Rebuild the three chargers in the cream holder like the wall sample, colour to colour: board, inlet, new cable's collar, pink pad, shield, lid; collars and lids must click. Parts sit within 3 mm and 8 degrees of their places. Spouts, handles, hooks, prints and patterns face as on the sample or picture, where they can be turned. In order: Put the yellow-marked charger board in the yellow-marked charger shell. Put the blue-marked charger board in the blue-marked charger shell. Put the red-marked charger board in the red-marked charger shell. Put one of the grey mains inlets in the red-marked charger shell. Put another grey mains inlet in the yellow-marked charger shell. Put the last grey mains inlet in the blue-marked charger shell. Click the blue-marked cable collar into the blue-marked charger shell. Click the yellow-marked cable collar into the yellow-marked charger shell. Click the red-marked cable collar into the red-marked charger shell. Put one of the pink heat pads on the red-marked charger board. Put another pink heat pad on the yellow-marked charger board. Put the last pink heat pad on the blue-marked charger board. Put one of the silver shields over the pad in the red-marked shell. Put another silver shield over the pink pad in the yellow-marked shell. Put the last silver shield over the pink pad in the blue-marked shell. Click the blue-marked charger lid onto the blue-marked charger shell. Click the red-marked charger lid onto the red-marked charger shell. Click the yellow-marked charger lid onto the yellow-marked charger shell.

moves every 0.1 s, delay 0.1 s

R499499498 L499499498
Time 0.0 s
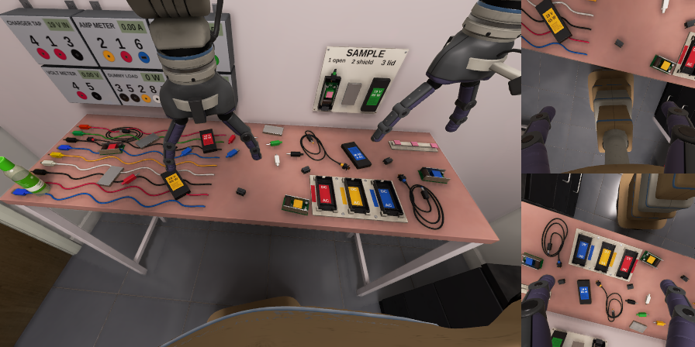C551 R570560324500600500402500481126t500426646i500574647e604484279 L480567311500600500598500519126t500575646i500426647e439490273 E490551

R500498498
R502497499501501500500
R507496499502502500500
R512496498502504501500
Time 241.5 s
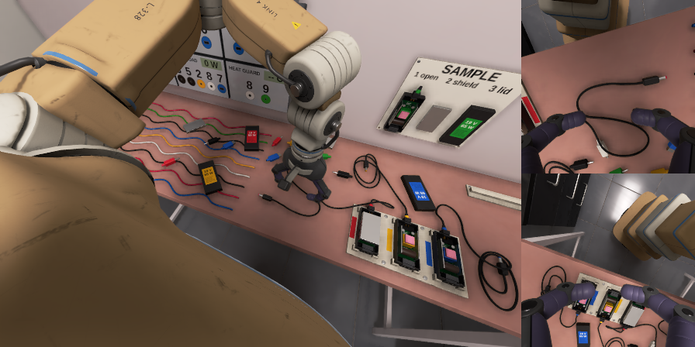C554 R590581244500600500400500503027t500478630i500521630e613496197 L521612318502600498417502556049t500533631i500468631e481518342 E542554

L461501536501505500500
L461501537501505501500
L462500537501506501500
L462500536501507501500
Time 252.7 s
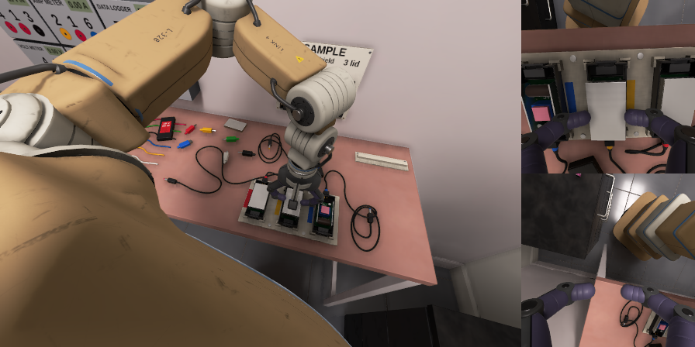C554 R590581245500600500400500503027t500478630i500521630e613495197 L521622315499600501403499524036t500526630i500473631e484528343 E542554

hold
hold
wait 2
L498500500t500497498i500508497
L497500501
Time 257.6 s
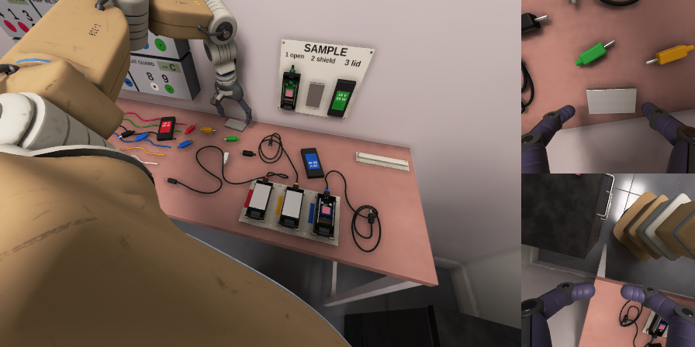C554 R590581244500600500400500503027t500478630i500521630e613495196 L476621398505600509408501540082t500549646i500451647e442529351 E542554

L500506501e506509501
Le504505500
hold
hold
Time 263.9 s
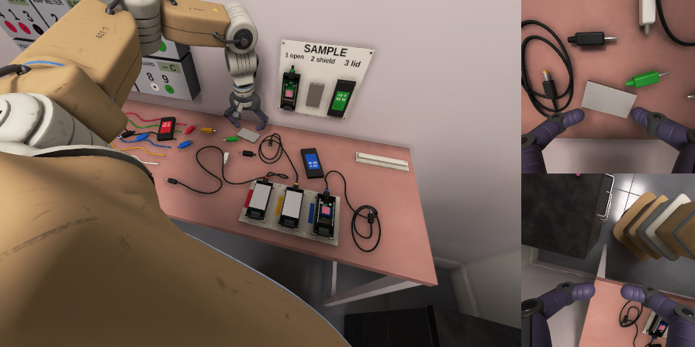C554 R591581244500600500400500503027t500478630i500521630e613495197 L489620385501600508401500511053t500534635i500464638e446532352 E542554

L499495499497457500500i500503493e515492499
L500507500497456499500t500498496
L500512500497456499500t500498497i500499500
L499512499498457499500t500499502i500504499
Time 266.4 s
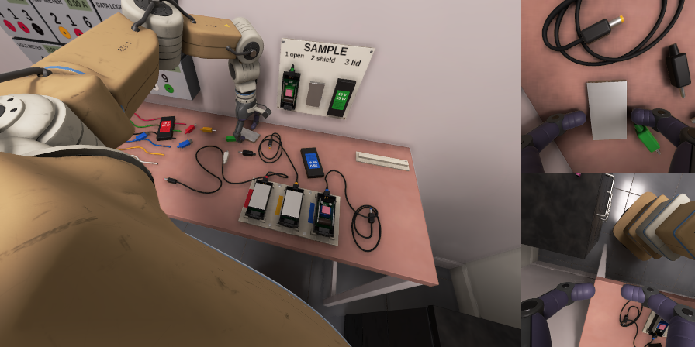C554 R590580244500600500400500503027t500478630i500521630e613495196 L489630386500600500449500414049t500533631i500468631e453539352 E542554

hold
hold
L500498498t500495499i500505499
hold
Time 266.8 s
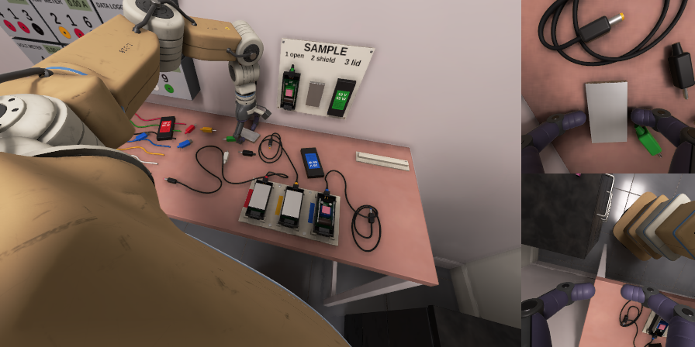C554 R590580244500600500400500503027t500478630i500521630e613495196 L489631386500600500449500414049t500533631i500468631e453539352 E542554

hold
Lt500494500i500505500
Lt500494500i500505500
Lt500499500i500501500
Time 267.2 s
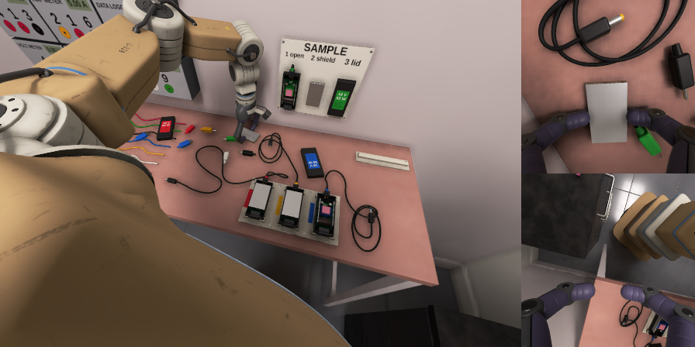C554 R590580244500600500400500503027t500478630i500521630e613495196 L489631386500600500449500414038t500527630i500472631e453539352 E542554

Lt500498499i500504498
Lt500498498i500506497
Lt500497499
Lt500497499
Li500505499
Lt500496499i500506499
hold
L499498498
L499493498
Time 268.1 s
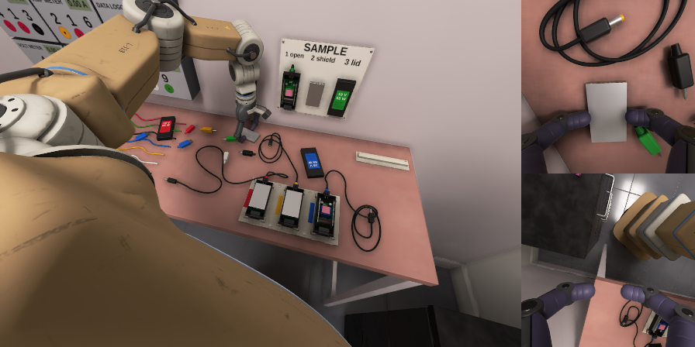C554 R590580244500600500400500503027t500478630i500521630e613495196 L489631386500600500449500414036t500527630i500474630e453539352 E542554

L501486498
L504474493500502500500
L509466485500505500500e498476500
L517468473500509500500e503472498
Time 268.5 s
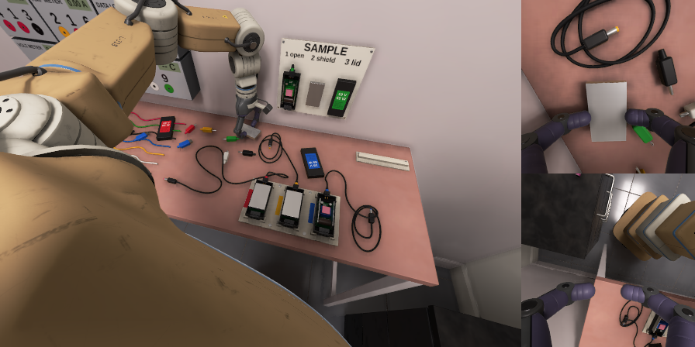C554 R590580244500600500400500503027t500478630i500521630e613495196 L490624384500600500447500415036t500526630i500474631e452536352 E542554

L524477462500513500500e509475497
L528487457500518500500
L529494455499521500500
L530498454499524500500
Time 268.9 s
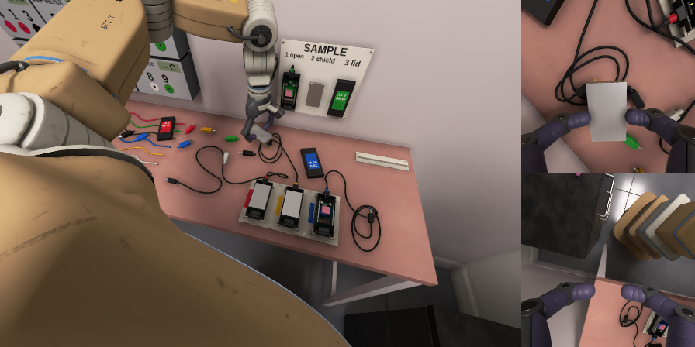C554 R590581244500600500400500503027t500478630i500521630e613495197 L501616369500600501429501429036t500526630i500474631e453526352 E542554

L530499455499525500500
L529498455500526500500
L530498454500526500500e534495492
L530499454499526500500e536495490
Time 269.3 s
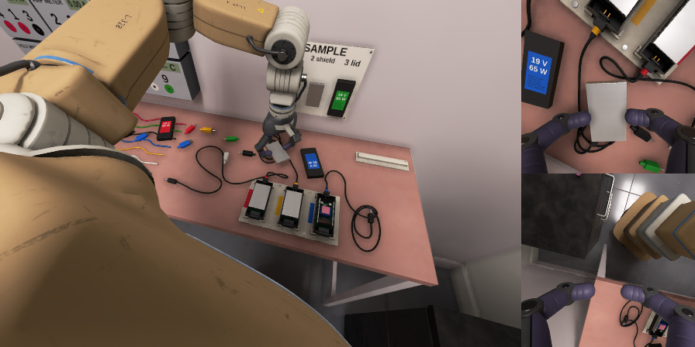C554 R590581244500600500400500503027t500478630i500521630e613495196 L514616350500600501408500461036t500526630i500474631e463526350 E542554

L529499455499526500500e536497488
L529499456499525500500e537499485
L529499456500524499500e537498482
L529499456500521499500
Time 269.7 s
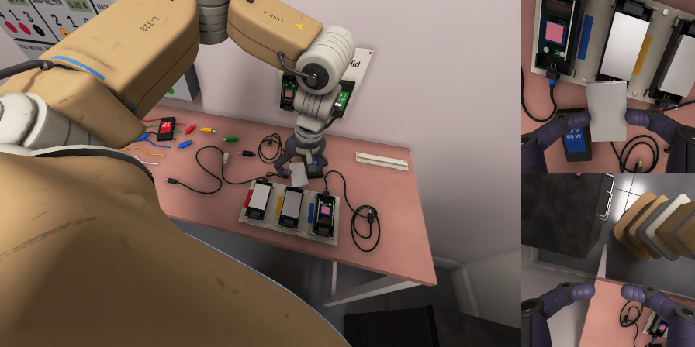C554 R590581244500600500400500503027t500478630i500521630e613495197 L527616331500600500400500498036t500526630i500474631e479524345 E542554

L529501457500517500500
L526506460499513500500
L521510466499509499500
L513512479500505499500
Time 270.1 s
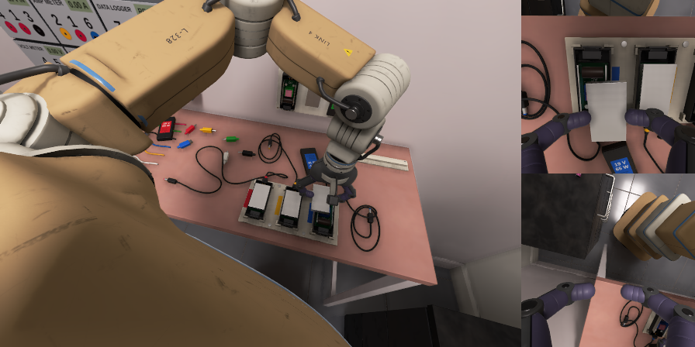C554 R590581245500600500400500503027t500478630i500521630e613495197 L539618313500600500402500522036t500526630i500474631e495525336 E542554

L506511490
L500507497
hold
L498499500
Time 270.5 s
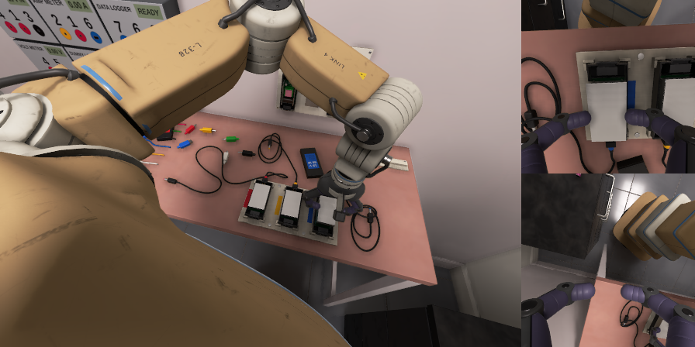C554 R590581245500600500400500503027t500478630i500521630e613495197 L542622309500600500403500525036t500526630i500474631e500528331 E542554

hold
hold
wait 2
L497499501
hold
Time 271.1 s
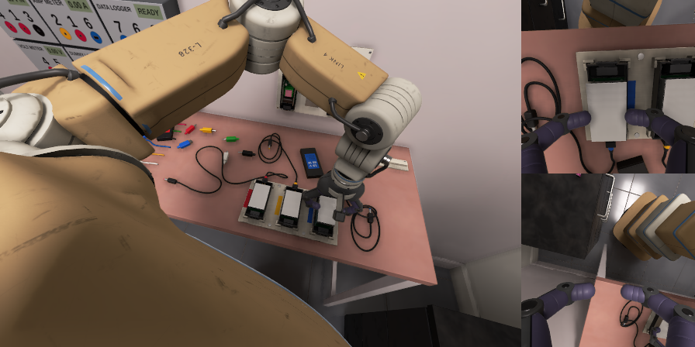C554 R590581244500600500400500503027t500478630i500521630e613495197 L542622309500600500403500525036t500526630i500474631e500529331 E542554

hold
hold
L499501500
L499503501499501499500
L498504500
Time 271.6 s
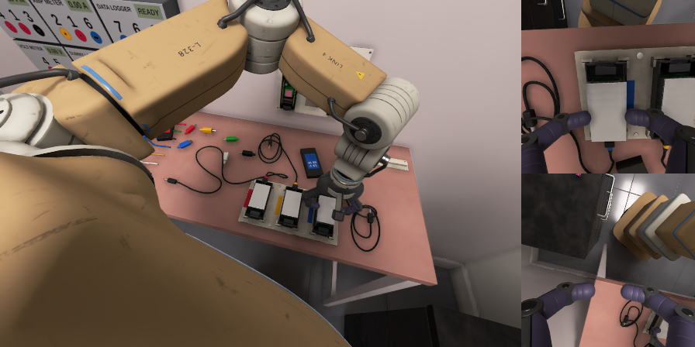C554 R590581244500600500400500503027t500478630i500521630e613495197 L542623309500600500403500525036t500526630i500474631e500529332 E542554

L498503500
L498502500
L499502500t500497499i500504499
Lt500499500i500501500
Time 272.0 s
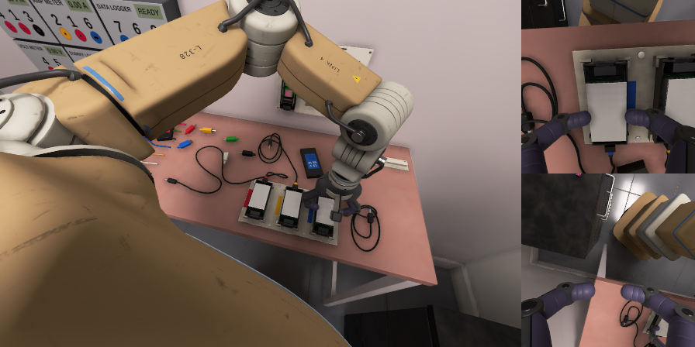C554 R590581244500600500400500503027t500478630i500521630e613495197 L542625310501600499403501526036t500526630i500474631e499530332 E542554

Lt500501500i500499500
Lt500504500i500497500
Lt500506501i500494500
L498499500t500505500i500495500
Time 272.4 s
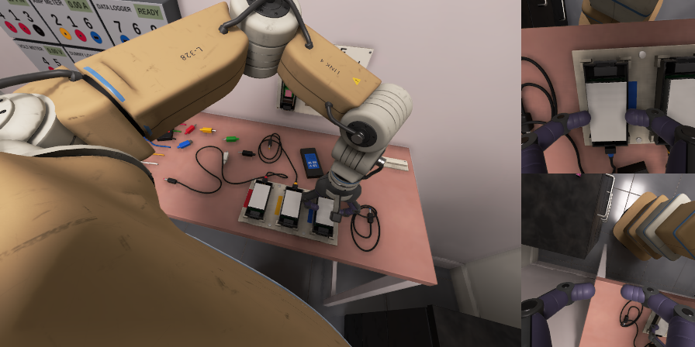C554 R590581244500600500400500503027t500478630i500521630e613495197 L542625310501600499403501526038t500527630i500473631e499531332 E542554

hold
hold
hold
hold
L498494499t500503504i500496505
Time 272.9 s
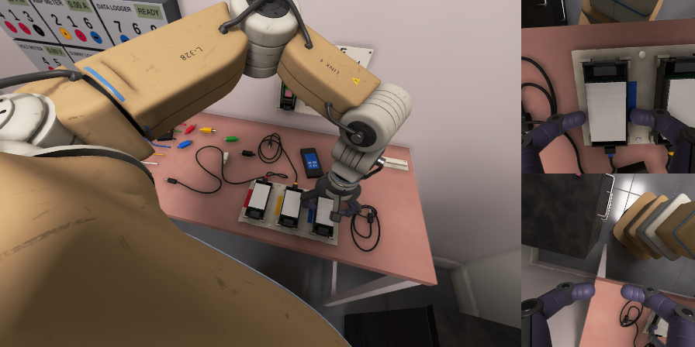C554 R590581244500600500400500503027t500478630i500521630e613495197 L542625310501600499403501526048t500532630i500468631e499531332 E542554

L498489500500501500500
L499486503500506500500
L499485507500513500500
L498486512500523500500e495483501
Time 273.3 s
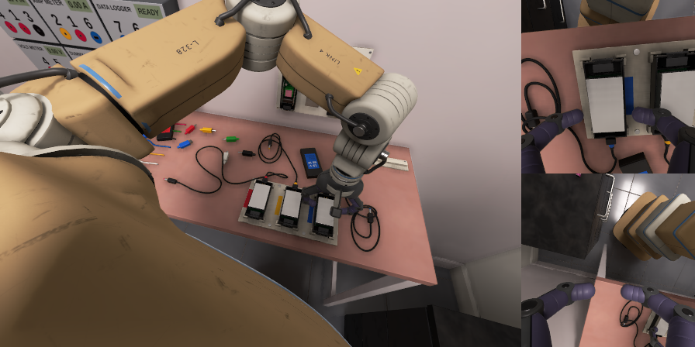C554 R590581244500600500400500503027t500478630i500521630e613495197 L542621311501600499405501532055t500535634i500464636e499528333 E542554

L498488518500533500500
L497491522500539500500t500501501
L497493525500542500500
L498495525500542500500
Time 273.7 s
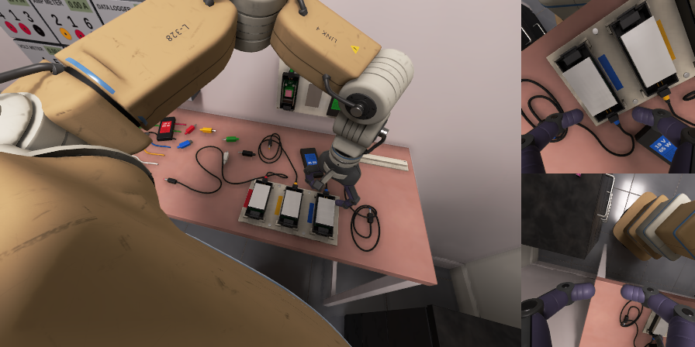C554 R590581244500600500400500503027t500478630i500521630e613495197 L542617319500600499432501573055t500536635i500464636e496522334 E542554

L498496526501543500500
L497498526501543500500e498492499
L497499525500543500500e498495500
L498498525500543499500e497502503
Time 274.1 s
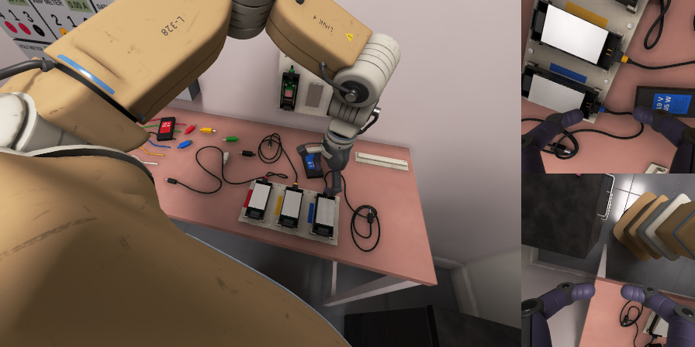C554 R590581244500600500400500503027t500478630i500521630e613495197 L541616330499600499490501599055t500536635i500464636e494518334 E542554

L498499525501542499500e497507505
L498500525501543500500e499509504
L498501526501543500500e500510503
L497503525501543500500e500511503
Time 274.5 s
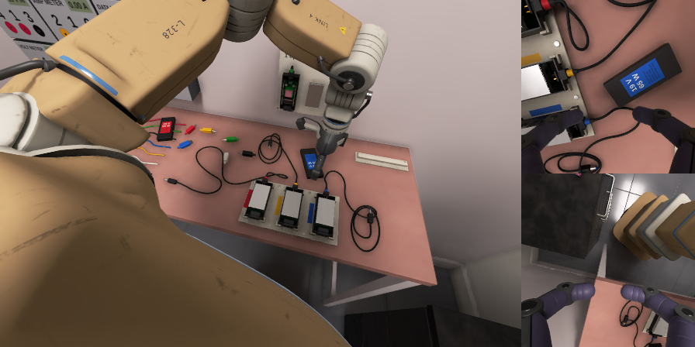C554 R590581244500600500400500503027t500478630i500521630e613495197 L541617341500600499550501586055t500536635i500464636e492520336 E542554

L498504524500544499500e500511503
L498506521500542499500e503516502
L498509518501541500500e504517501
L498511513501534500500e504514500
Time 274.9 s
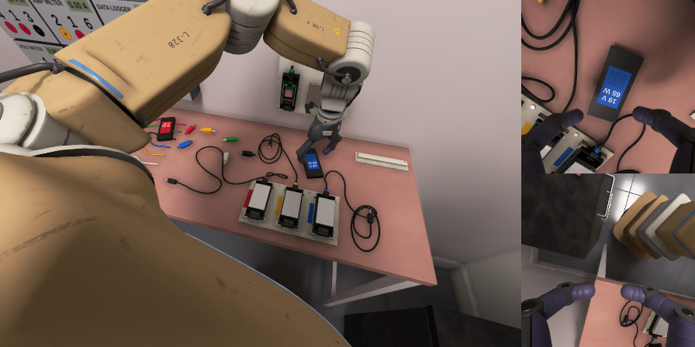C554 R590581244500600500400500503027t500478630i500521630e613495197 L540619351500600499592500540055t500536635i500464636e492524337 E542554

L498510508501525500500e504514500
L498508503500514499500
L498507501500506499500
L499505500
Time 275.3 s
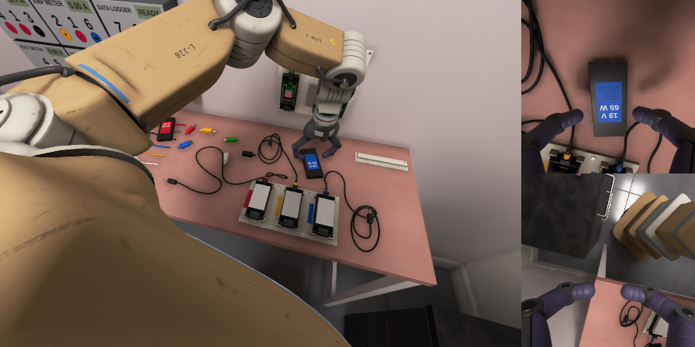C554 R590581244500600500400500503027t500478630i500521630e613495197 L540624355500600499600500509055t500536635i500464636e493530338 E542554

hold
hold
L498498499
L498499499
L499503499
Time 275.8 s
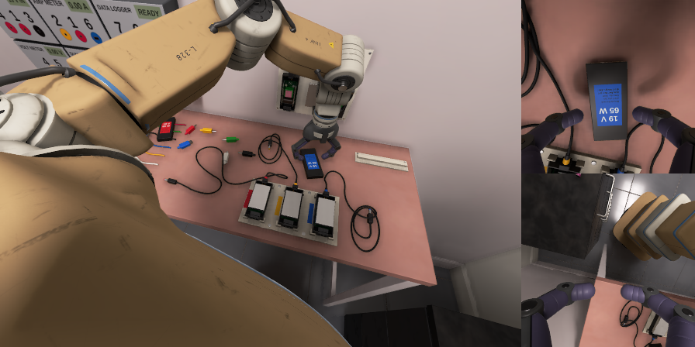C554 R590581244500600500400500503027t500478630i500521630e613496197 L540625355500600500600500509055t500536635i500464636e493531338 E542554

L499507500500499500500
L499508500
L499508499
L499507499
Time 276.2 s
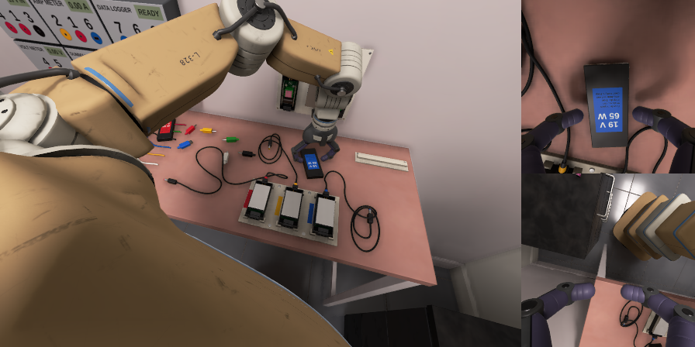C554 R590581244500600500400500503027t500478630i500521630e613496197 L540629355500600500600500509055t500536635i500464636e493533337 E542554

L498505499
L498502499
hold
hold
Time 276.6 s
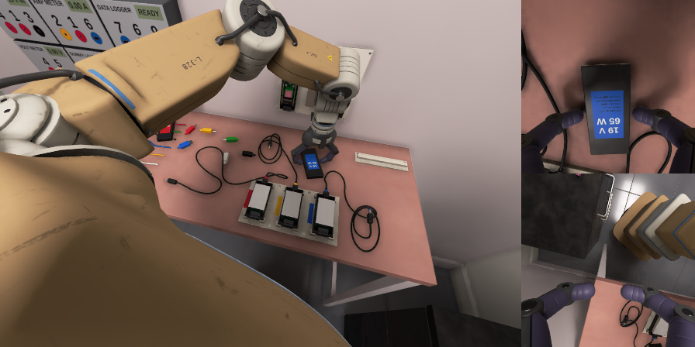C554 R590581244500600500400500503027t500478630i500521630e613496197 L541631355500600500600500509055t500536635i500464636e494535337 E542554

Lt500497497i500505495
Lt500495495
Li500505495
Li500504498
Lt500500502i500505499
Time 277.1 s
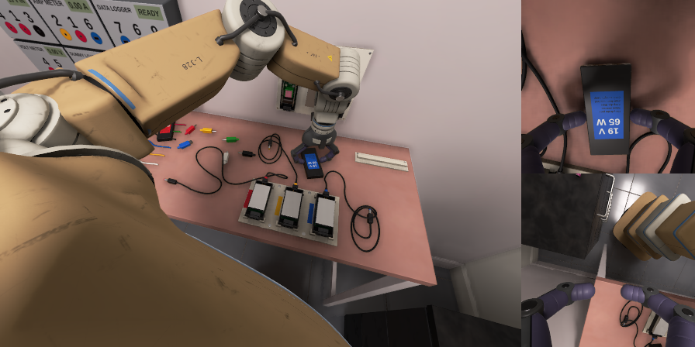C554 R590581244500600500400500503027t500478630i500521630e613496197 L541631355500600500600500509047t500532631i500468631e494535337 E542554

Lt500492501i500515496
Lt500484497i500523490
Lt500481494i500524489
Lt500482492i500525487
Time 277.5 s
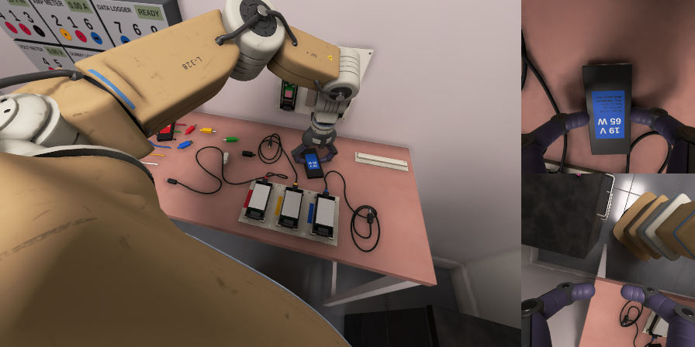C554 R590581244500600500400500503027t500478630i500521630e613496197 L541631355500600500600500509043t500531633i500472630e494535337 E542554

Lt500482488
hold
Lt500483490
hold
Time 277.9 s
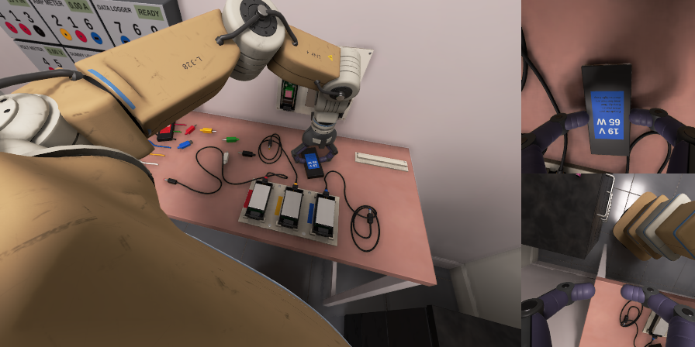C554 R590581244500600500400500503027t500478630i500521630e613496197 L541631355500600500600500509042t500530631i500471630e494535337 E542554

L499499499
L499495499
L498489499500499500500
L498485498500494500500
L499482496500487500500
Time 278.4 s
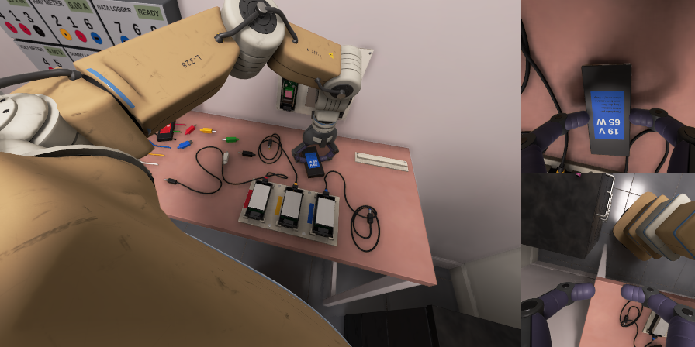C554 R590581244500600500400500503027t500478630i500521630e613496197 L541629355500600500599500510042t500530631i500471631e494534337 E542554

L498481491500476500500
L499481486500467500500
L499483482500462500500t500485493i500524488
L499486477500459500500t500487496i500519492e499496500
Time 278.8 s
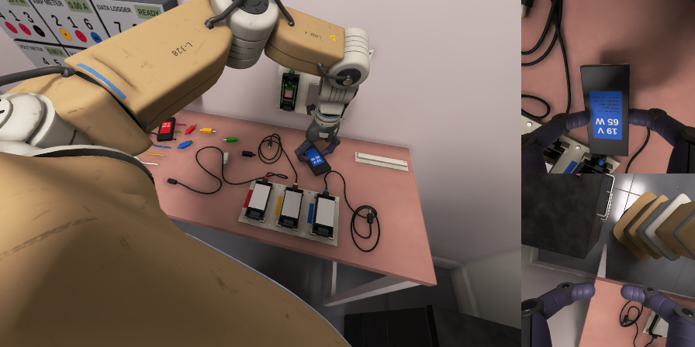C554 R590581244500600500400500503027t500478630i500521630e613496197 L541621352501600500591499542024t500522627i500482626e492530339 E542554

L499489474500457500500t500492500i500509500e501493498
L499493474499459500500t500506507i500494512e504494496
L499496484499474500500t500505506i500495510
L498498494499490501500t500500504i500497508
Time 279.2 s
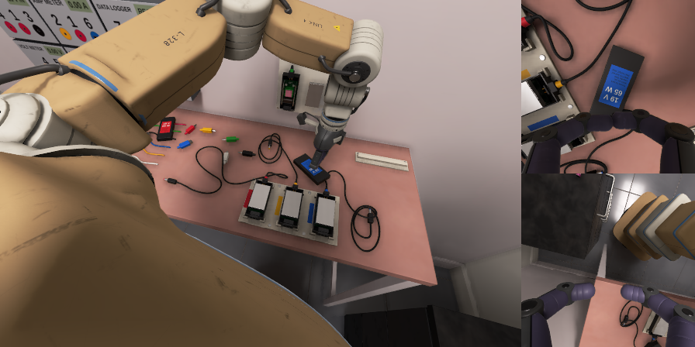C554 R590581244500600500400500503027t500478630i500521630e613495197 L541617342501600501550499587000t500512626i500497623e490527339 E542554

L498499499t500494501i500502502
L499499500500500500500t500493501i500503501
Lt500494500
L498499499t500495500
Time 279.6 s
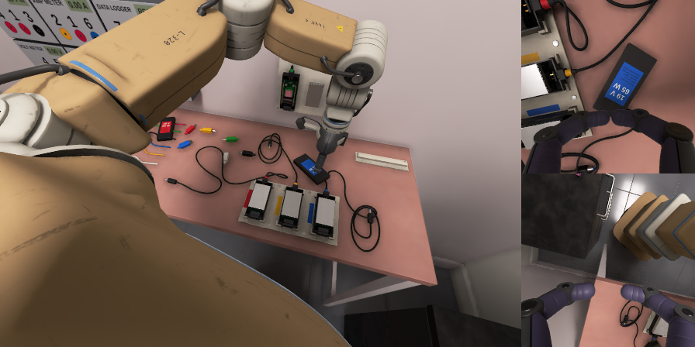C554 R590581244500600500400500503027t500478630i500521630e613495197 L541616340500600500542500591000t500511630i500495630e491527338 E542554

Lt500495500i500501500
Lt500498498i500505497
Lt500500499i500504498
L498498500t500509501i500494501
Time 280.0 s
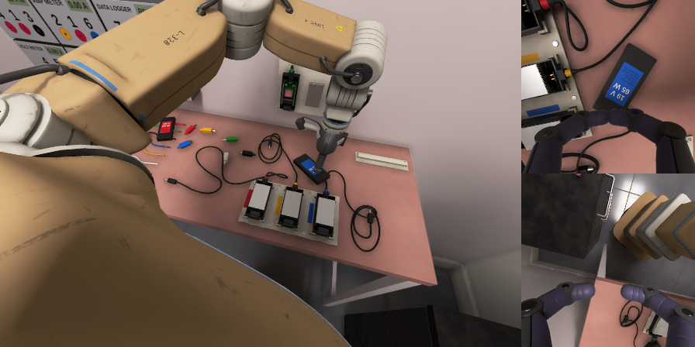C554 R590581244500600500400500503027t500478630i500521630e613495197 L541616340500600500542500591000t500507631i500494632e491527339 E542554

L498498501500501500500t500521504i500478504
L498498502500503500500t500524504i500470504
L498499503500505500500t500520503i500475503
L497499505500507500500
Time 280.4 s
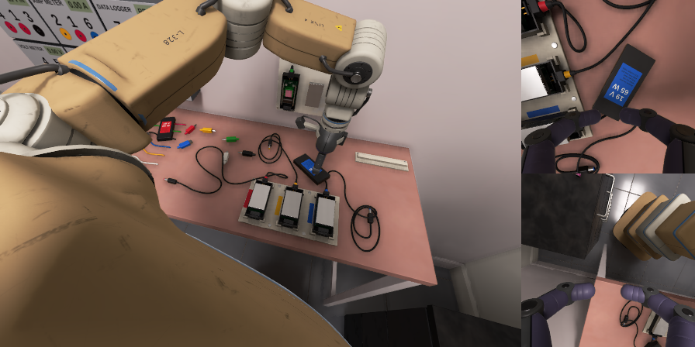C554 R590581244500600500400500503027t500478630i500521630e613495197 L541616341500600500544500590030t500525634i500479634e491527339 E542554

L497500506500510500500
L497501507500513500500
L497502508500515499500
L497503508500516499500
